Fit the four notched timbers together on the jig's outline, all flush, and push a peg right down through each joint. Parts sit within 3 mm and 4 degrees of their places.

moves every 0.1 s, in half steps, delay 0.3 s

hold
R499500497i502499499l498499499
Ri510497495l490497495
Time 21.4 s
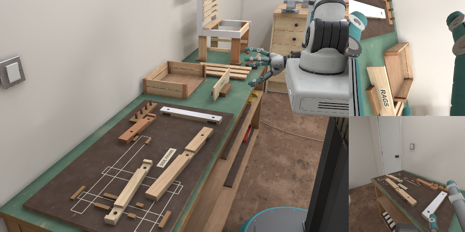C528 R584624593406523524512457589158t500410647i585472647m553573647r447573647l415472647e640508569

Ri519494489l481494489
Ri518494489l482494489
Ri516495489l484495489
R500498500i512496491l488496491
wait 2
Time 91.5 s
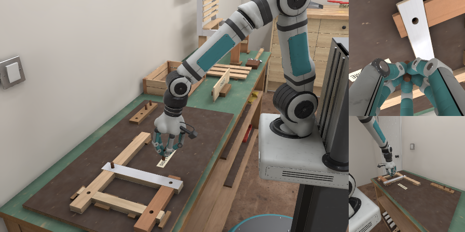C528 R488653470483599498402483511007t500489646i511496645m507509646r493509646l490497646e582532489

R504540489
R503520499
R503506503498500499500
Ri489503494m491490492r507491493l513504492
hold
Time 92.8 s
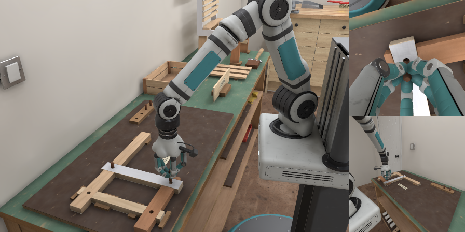C528 R491665458501600500400501502007t500489646i511496646m507509646r493509646l490497646e566538482

Rt500510494i487504492m490487490r509489492l516504490
R503500503l516505490
R501502503
R501506503
R502508501
R504508501
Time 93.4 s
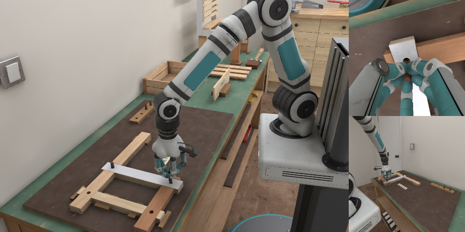C528 R491665458501600500400501502007t500489646i511496645m507509646r493509646l490497646e566538482

R504508501
R501508503
R501510503
R502510501
R504508501
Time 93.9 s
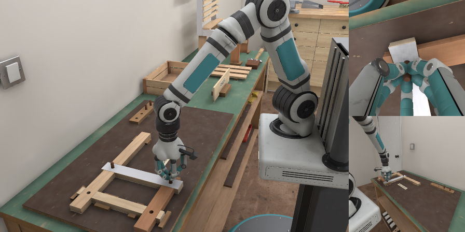C528 R491668458501600500400501502007t500489646i511496645m507509646r493509646l490497646e565538482

R504508501
R502508501
R502508501
R502508501
R502508501
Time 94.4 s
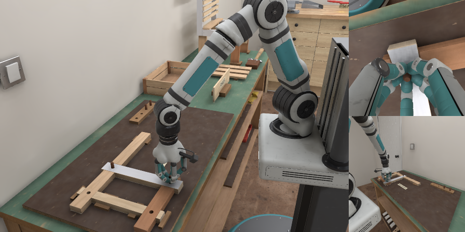C528 R491671458501600500400501502007t500489646i511496645m507509646r493509646l490497646e563539481

hold
hold
R503504503t500507497i491503495m493491494r506492495l511503494
R503500503t500502499i498501499m498498499r501498499l503501499
Rt500499500i501500500m500501500r500501500l499500500
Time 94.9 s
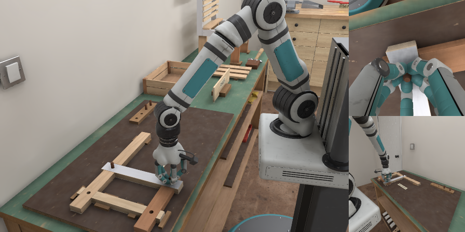C528 R491672458500600500400500502007t500489645i511496645m507509646r493509646l490497646e562540481

R502500501
Rt500499499m500500499r500500499l499500499
R502496501i501500499m500500499r499500499
R503488503t500496500i503499500m502503500r498503500l497499500
R503476503t500491500i508497500m505507500r495507500l491497500
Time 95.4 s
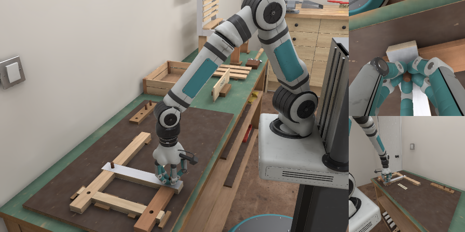C528 R491672458501600500400501502010t500487646i513496646m508511647r492511646l488496647e562540481

R501448503t500488501i511496501m507510500r493510501l488496500
R500426504499500502500i509497501
R499428521497504509500
R495444543496508518500m501502501
R488468574495514526500
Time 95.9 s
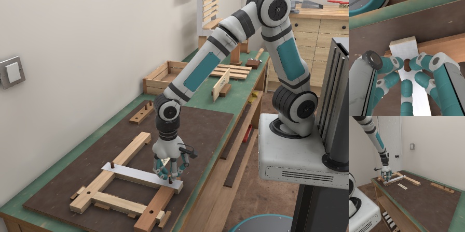C528 R491664459500600500400500502029t500477646i521493646m513518646r487518646l479493646e566538482

R482488602494520534500
R478498618494524538500
R478500624498524540500
R477500626501524539500
R475500625505526534500
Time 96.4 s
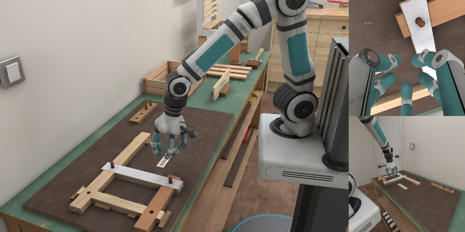C528 R487654477477597496404478515036t500474646i524492647m515521647r484521647l475492646e581532489

R473500626506526524500
R473500626503526514500
R472500628504526508500
R472500628503526503500
R472500628503526503500
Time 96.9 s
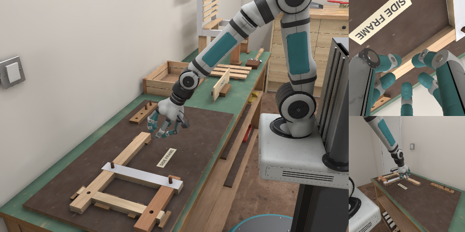C528 R479654512450587507420451536036t500474646i524492647m515521647r484521647l475492646e586531495

R474500629502526505500
R472500628500526500500
R470500629496526492500
R470500629489524483500
R471498626484524475500
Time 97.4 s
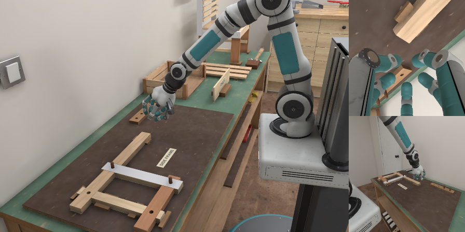C528 R471654547450584520433448553036t500474646i524492647m515521647r484521647l475492646e575534503

R474496612482522472500
R477498596484520475500
R481498587484516475500
R484500573485514477500
R484504562486512480500
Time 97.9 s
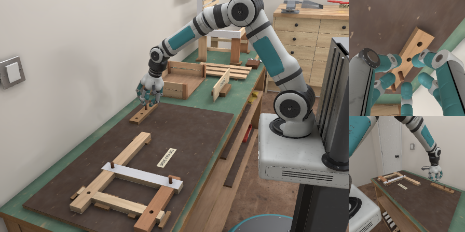C528 R463654580473595517438470573036t500474646i524492647m515521647r484521647l475492646e558545519

R486506557486512480500
R489522547487510483500
R492540533490506488500
R496540518495504492500
R500526506
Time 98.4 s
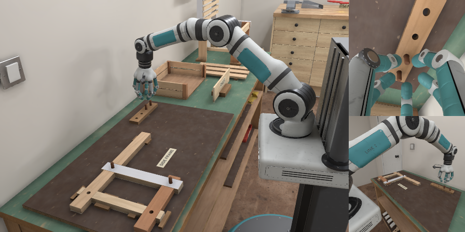C528 R459656599495600504445494583036t500474646i524492647m515521647r484521647l475492646e543566535

R500510500
hold
hold
R503498499
hold
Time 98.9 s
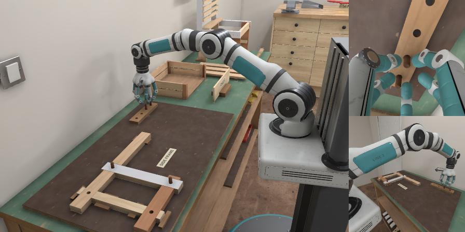C528 R459664602501600500447501584036t500474646i524492647m515521647r484521647l475492646e537579541

R503502499t500503500i498501500m498497500r502498500l502500500
R501512496499500502500t500506500i494502500m496494500r504495500l505502500
R501522496t500509500i491503500m495492500r506492500l508503501
R503526497t500510500i489504500m494491500r507491500l510503500
R503524499t500505500i495502500m496495500r503495500l510503500
R501516498t500505500i495502499m497496499r503495499l505502499
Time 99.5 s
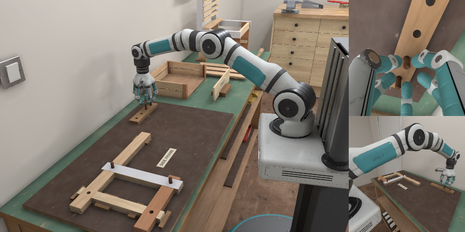C528 R459666602500600500446500584031t500477647i523493647m513519647r486520647l477492646e537579541

R501508498t500502499i496501498m497496498r503496498l503501498
R503502499t500510495i486505492m491488492r509488492l512504492
R503500499t500501500i498500500m500499500r501500500l501500500
Rt500506497i492503495m495493495r505493495l508503496
R502494501t500513492i483506488m489485488r511485488l517506489
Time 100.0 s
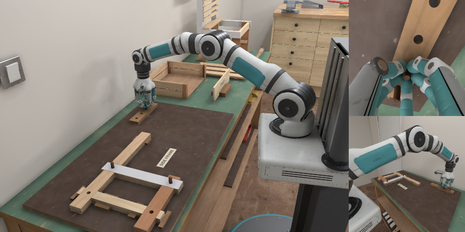C528 R459671601500600500446500584011t500487647i513496646m508511647r492511646l487496646e537581542

R502486501t500518489i477508483m485480483r515480483l523508484
R503468499502500501500t500516490i479507485m487481484r514482485l521507485
R501440496r513482484
R500422489502498505500r513482485l520506486
R497428473509494512500t500515491i480507486
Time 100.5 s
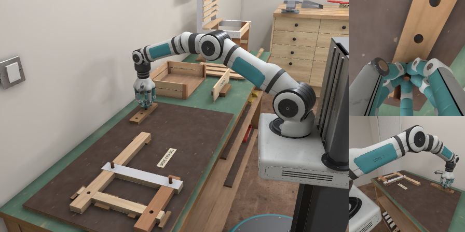C528 R459670602500600500446500584006t500489645i510497645m506509646r493509645l489497645e537581542

R494446453514492520500
R489470432518490526500m487482485
R487490421519488528500t500514491i481507486r512483486l519506486
R484498409521486531500i481506487m488483486l519506487
R483500396521482535500
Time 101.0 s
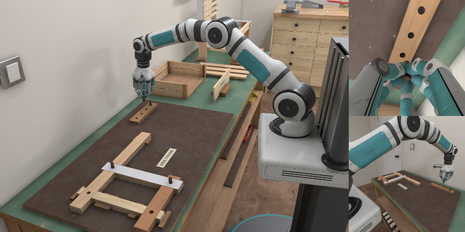C528 R457654596491599506444490582006t500489646i510497645m506509646r493509645l490497645e543565534

R482500387519480537500i482506487r512484487l518506487
R480500382517480536500
R478500379512480530500
R476500378506478519500
R474498380501478509500
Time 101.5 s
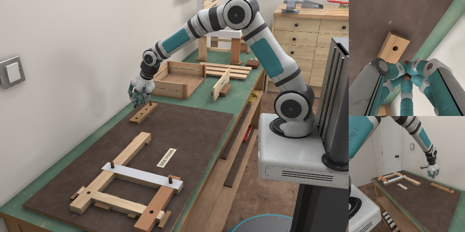C528 R451653570459589521441456568006t500489646i510497645m506509646r493509645l490497645e555546516

R474498380499478502500
R474498380499478502500
R474500380499478502500
R475498378498478499500
R475498378498478499500
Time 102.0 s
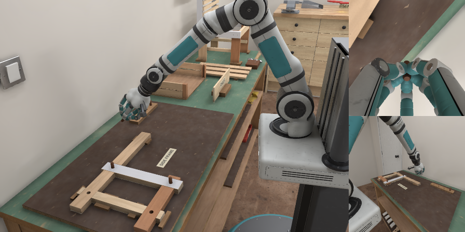C528 R443653536442580516437443553006t500489646i510497645m506509646r493509645l490497645e559541504

R474498380498480499500
R474496380498480493500
R474496380500478483500
R471496381500478470500
R472496385501480462500
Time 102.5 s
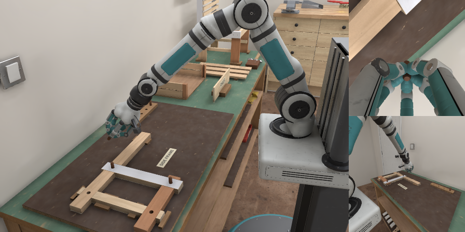C528 R436653502440580504427443539006t500489646i510497645m506509646r493509645l490497645e555542495

R475496395504482459500
R476498404506484462500
R480502420504486465500
R486506435505488470500
R486508444506490472500
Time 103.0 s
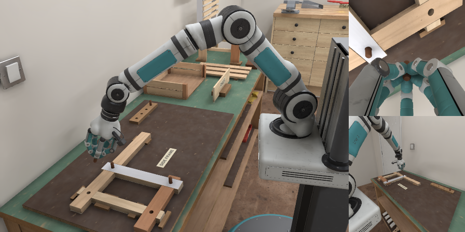C528 R428653469465594496408467523006t500489646i510497645m506509646r493509645l490497645e542552485

R489526453505492476500
R492548465503494480500
R496546482502496488500
R500532494
R502512501
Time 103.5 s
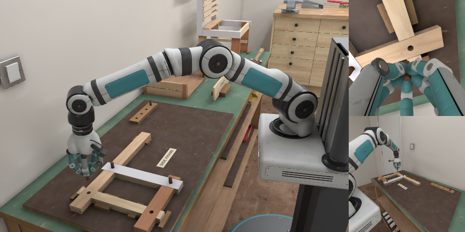C528 R424657451494600499401494511006t500489646i510497645m506509646r493509645l490497645e525575475

R503502503
Ri482507488m488482486
hold
hold
R502498501504500506500
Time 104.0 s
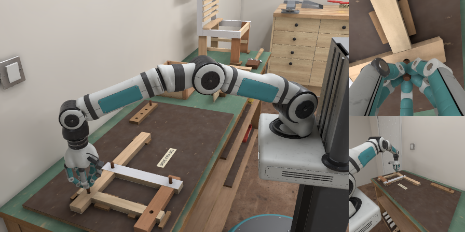C528 R423665448500600500400500509006t500489646i510497645m506509646r493509645l490497645e521584473

R501500503510500512500
R501502503509500512500
R501506503l518505488
R502508501
R504510501
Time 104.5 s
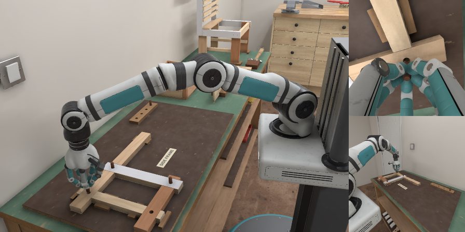C528 R423665448495600504401495509006t500489646i511497645m507509646r493509645l490497645e523581472

R504512501
R502516501
R501520503
R501498503
Ri481506487m488483486r512484487
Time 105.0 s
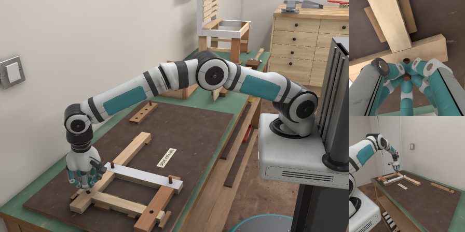C528 R423667448493600505401492509006t500489646i511497645m506509646r493509645l490497645e523580472

R503500503500500500500l518506487
R506500502
R504500501
hold
R504500501501500503500i480507486m487482485r512483486l519506487
